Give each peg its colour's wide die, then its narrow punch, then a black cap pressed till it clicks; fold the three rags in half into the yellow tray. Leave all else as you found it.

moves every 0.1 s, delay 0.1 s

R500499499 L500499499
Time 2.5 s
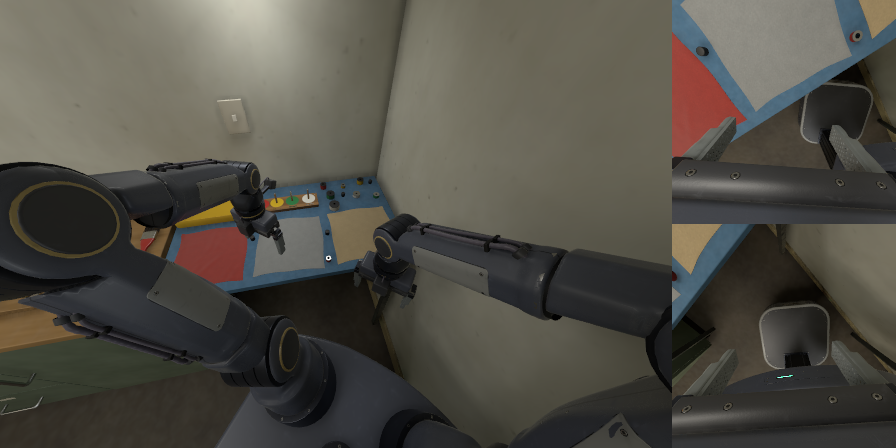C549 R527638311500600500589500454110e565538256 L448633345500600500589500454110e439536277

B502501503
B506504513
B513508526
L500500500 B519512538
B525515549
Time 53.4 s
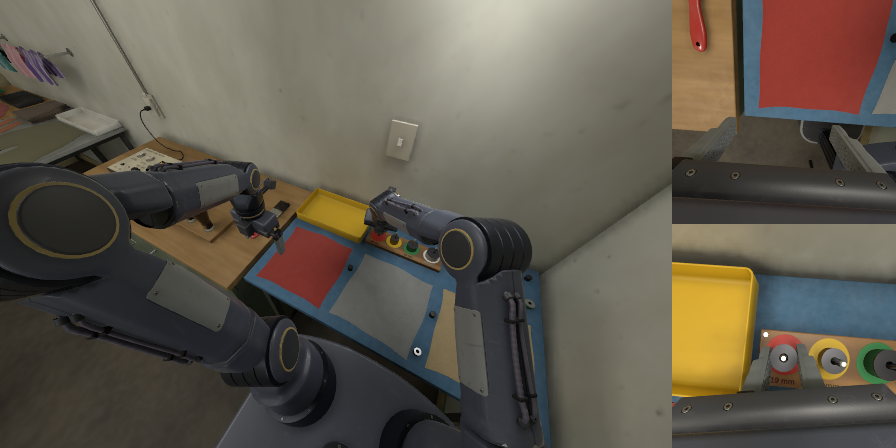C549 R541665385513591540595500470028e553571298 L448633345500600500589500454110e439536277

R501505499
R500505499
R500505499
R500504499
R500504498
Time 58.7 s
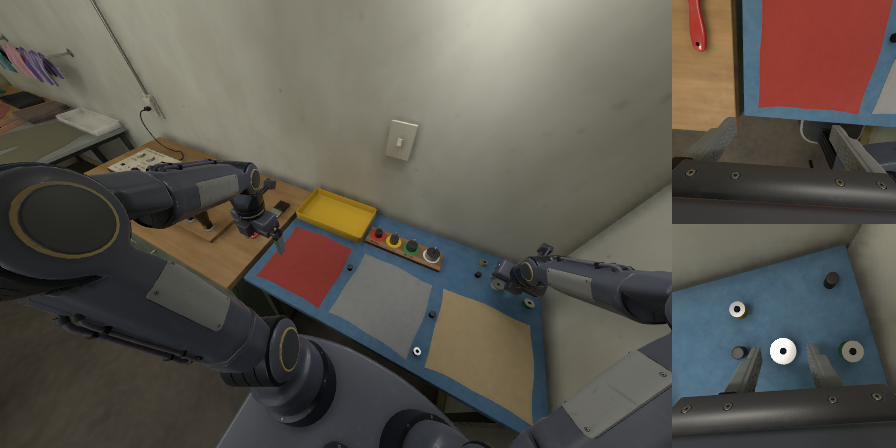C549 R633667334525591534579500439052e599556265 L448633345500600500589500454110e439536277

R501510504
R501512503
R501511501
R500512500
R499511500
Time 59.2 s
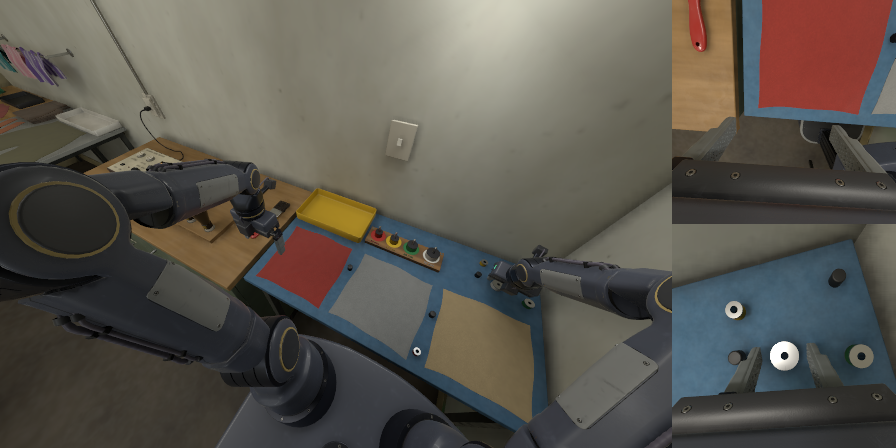C549 R633673335525591534579500439052e600559270 L448633345500600500589500454110e439536277

R499507499
hold
hold
R500499499500499499460
R500499499500499499460
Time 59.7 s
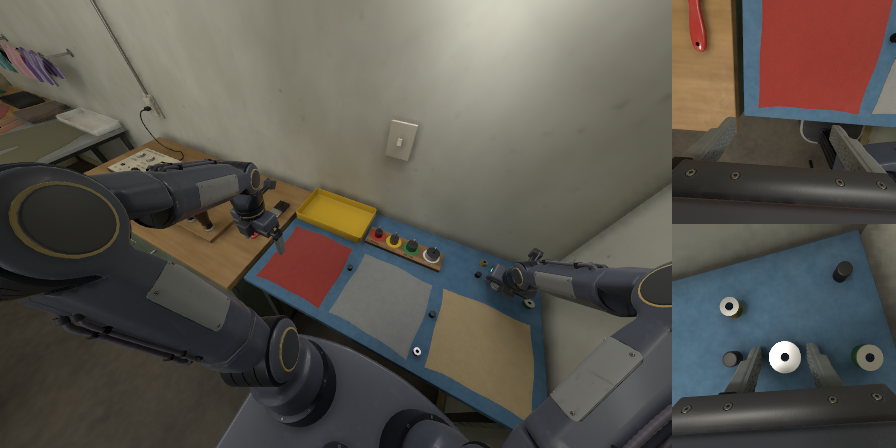C549 R633675335526591534579500439052e600560271 L448633345500600500589500454110e439536277

R499499499500500500460
R500499499500500500460
R500499499500500500490
R500499499500500500490
R500499499500500500490
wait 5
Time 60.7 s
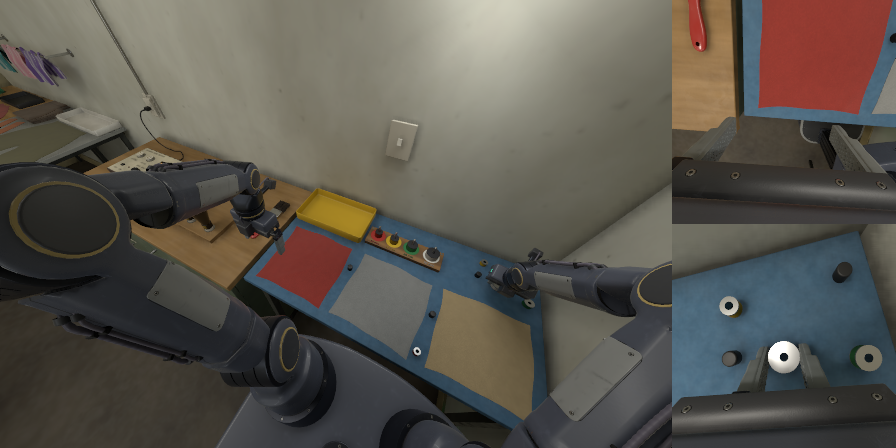C549 R633675335526591534580500440034e599560271 L448633345500600500589500454110e439536277

R498486501
R495473502
R491469504
R487473505500499500500
R480477511500497500500
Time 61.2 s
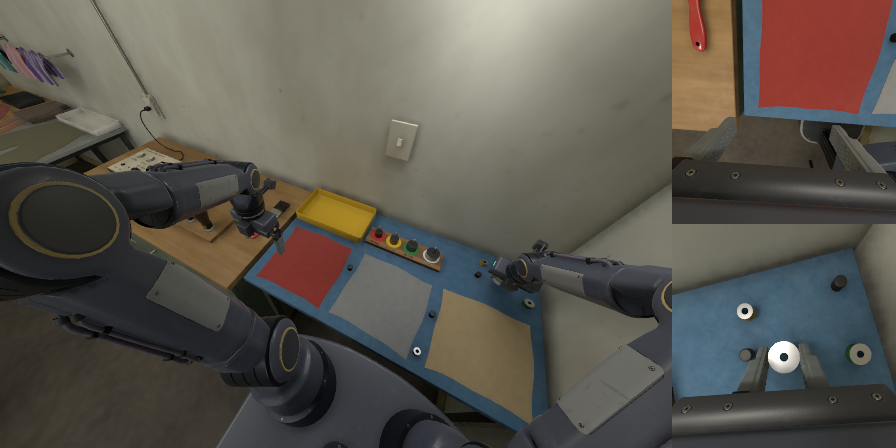C549 R630665337526591534580500440034e597555266 L448633345500600500589500454110e439536277

R473481515500496500500
R465483519500496500500
R460485521500496500500
R457487524501496500500
R459491523501496500500
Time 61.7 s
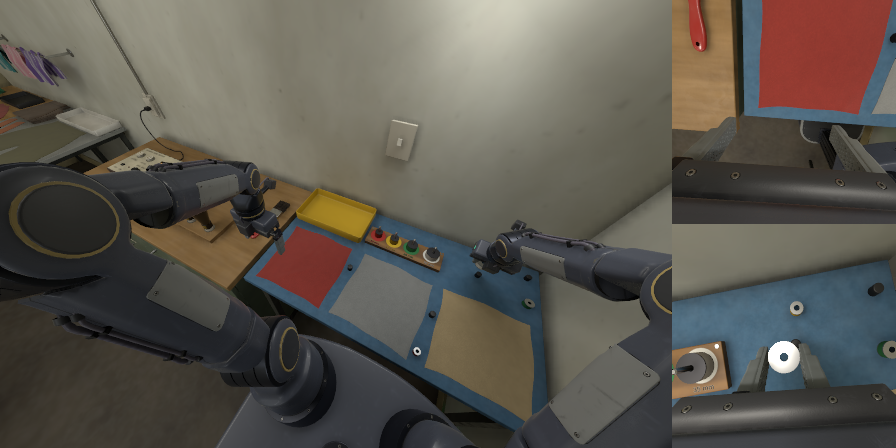C549 R611656347523590536584500446034e588551269 L448633345500600500589500454110e439536277

R462494521500496500500
R463497520500496501500e488504513
R465498519500496501500e489505513
R467498518500497500500e487504513
R469497517501497500500
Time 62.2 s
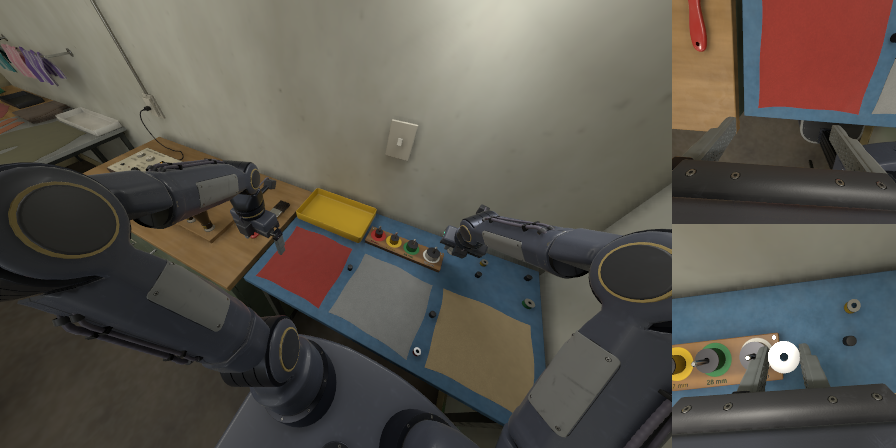C549 R592655358520591537588500452034e580552275 L448633345500600500589500454110e439536277

R474499514501497500500
R485499508
hold
hold
hold
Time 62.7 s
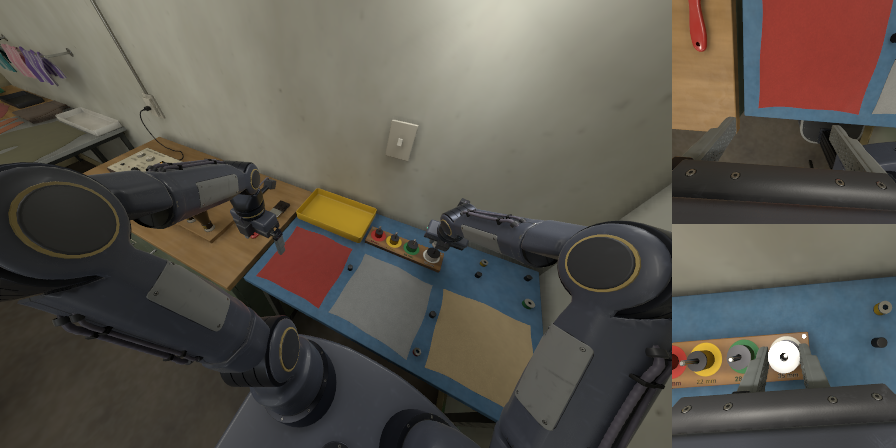C549 R585655362520590538589500454034e577553278 L448633345500600500589500454110e439536277

hold
R500499499
R500501499
R500504498
R500505498499499499500
R500505498
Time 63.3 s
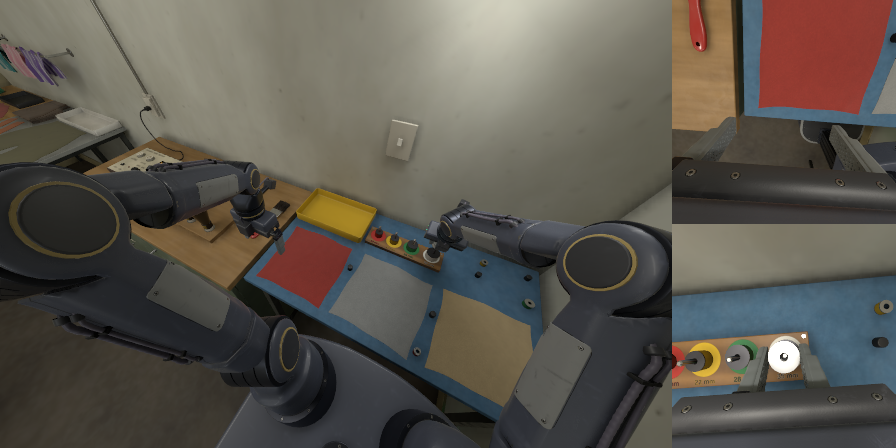C549 R585656362520590538589500454034e577553279 L448633345500600500589500454110e439536277

R500505499500500500500
R500505499
R500505499
R500505498
R500505498
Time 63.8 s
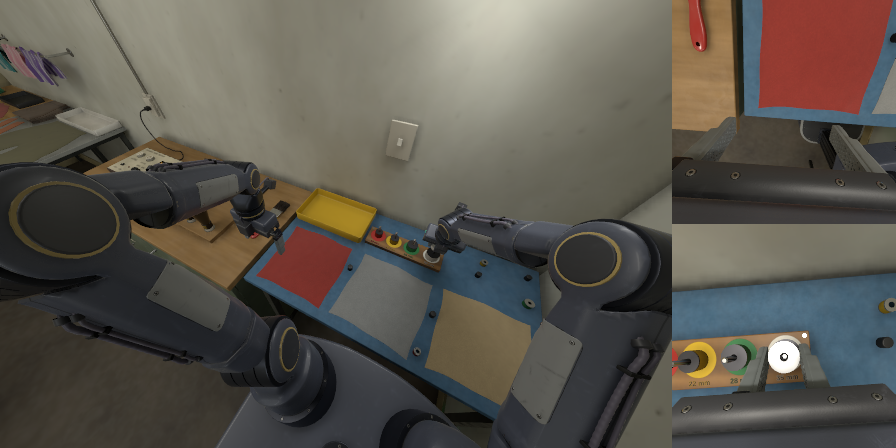C549 R585659362520591537589499454034e576555281 L448633345500600500589500454110e439536277

R500504499
R500504499
R500505499
R500505498
R500505499
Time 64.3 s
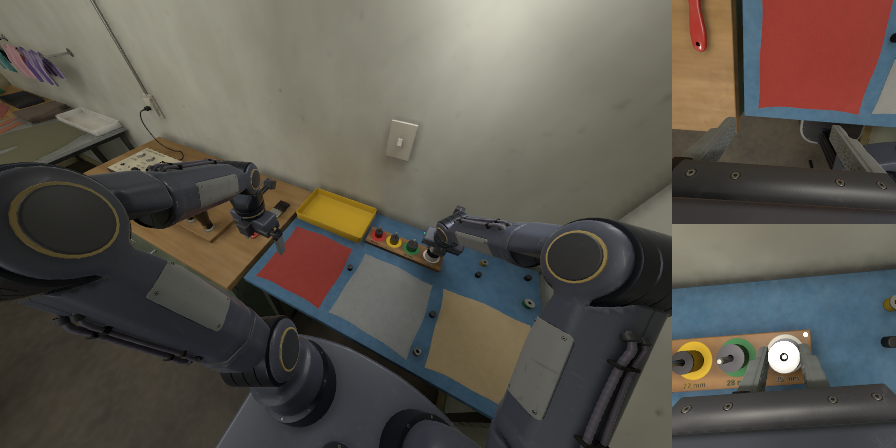C549 R585662362520591537589499454034e575556282 L448633345500600500589500454110e439536277

R500505499
R501505499
R501505498
R500505498
hold
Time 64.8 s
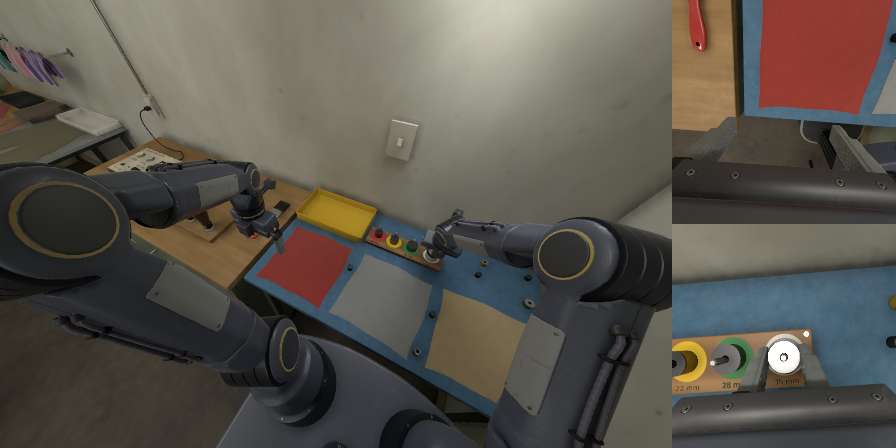C549 R585665362520591537589499454034e575557284 L448633345500600500589500454110e439536277

R500501499
hold
hold
R500499499
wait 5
R501499499500500500512
hold
hold
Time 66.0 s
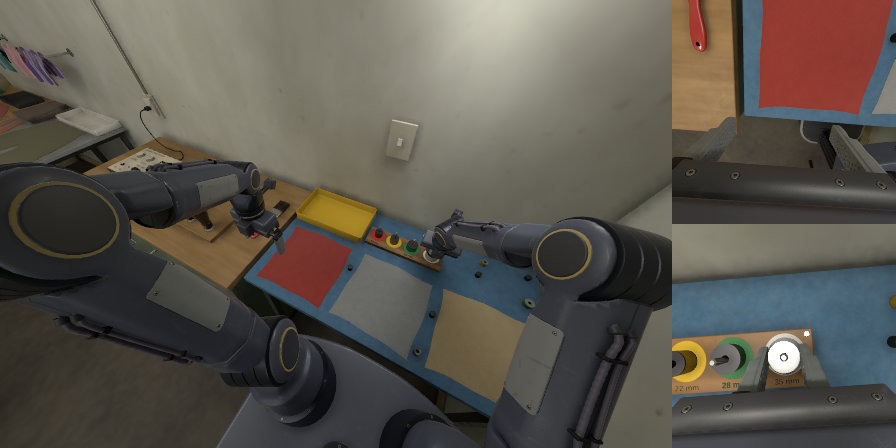C549 R585665362520591537589499454034e575557284 L448633345500600500589500454110e439536277

hold
hold
hold
R500500499
hold
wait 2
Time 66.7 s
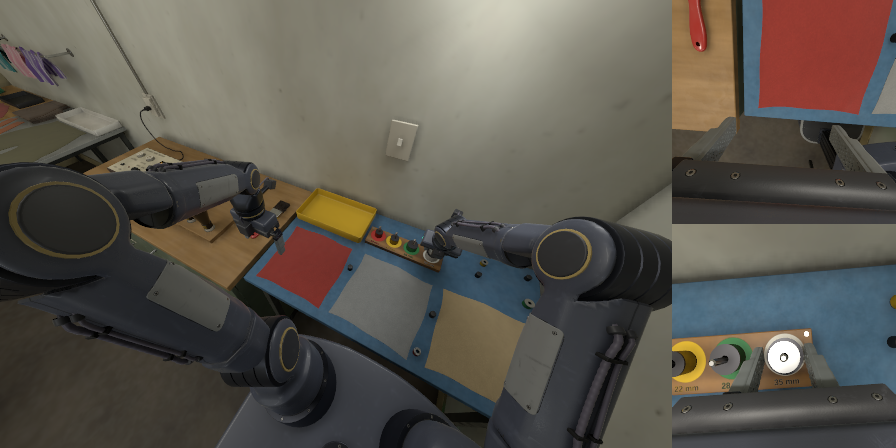C549 R585666362520591537589499454046e575558284 L448633345500600500589500454110e439536277

R500487498
R501475497500501500500
R510471490500505500500
R521476483500509501500
R529487478500512501500
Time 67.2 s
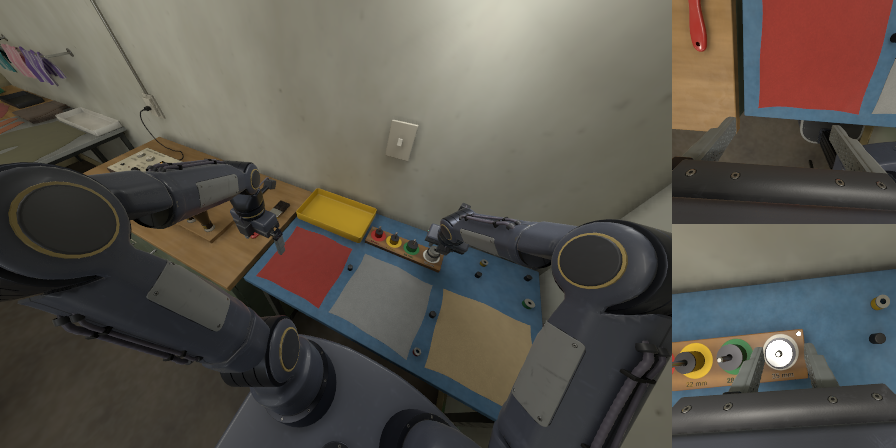C549 R589656359522591536586500448046e577552277 L448633345500600500589500454110e439536277

R533496476500513500500
R535501474500515500500
R537502473500515500500
R538503473500515500500
R541505471500516500500
